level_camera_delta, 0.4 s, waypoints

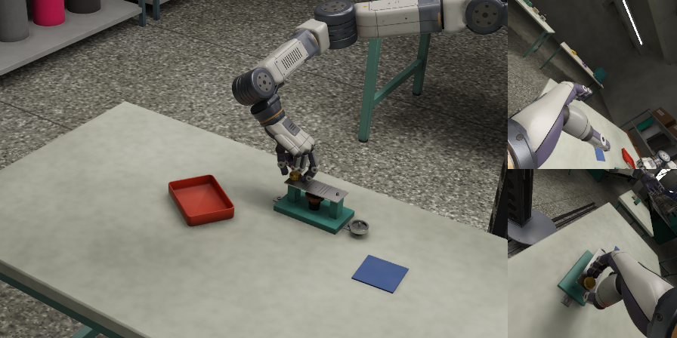R 131 994 1606, 0 100 0, 92 0 -40, 33, tips 15 23 124, 24 71 125, 7 71 125, -10 41 63, -21 39 57. L 731 798 1219, -95 0 30, 30 7 95, 96, tips 15 12 123, 21 -106 124, 4 -106 125, -13 -107 122, -28 -104 102. Base. Camera 1082, 2 52 85, 100 -4 0

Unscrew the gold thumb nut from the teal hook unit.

R500500501500518500501t500500500i500500500m500500500r500500503l501500501 L500500500
